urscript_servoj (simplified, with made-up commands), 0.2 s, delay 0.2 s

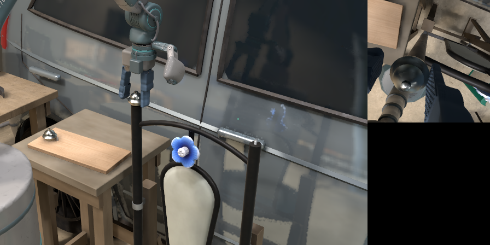R joints 33 36 101 0 44 169, 498 -298 995, -1 1 -100, -36 -93 0, 58. Torso joints 261. Base. Camera -802 -616 1623, 88 14 -46, 17 -99 3
servoj([0.5681, 0.6274, 1.7644, 0.0025, 0.7597, 2.9436])
rq_move(92)
set_torso([0.261])
set_base([0.000, 0.000, 0.0000])

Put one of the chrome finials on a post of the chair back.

servoj([0.5639, 0.6455, 1.7319, -0.0052, 0.7770, 2.5381])
set_base([0.000, 0.000, -0.0001])
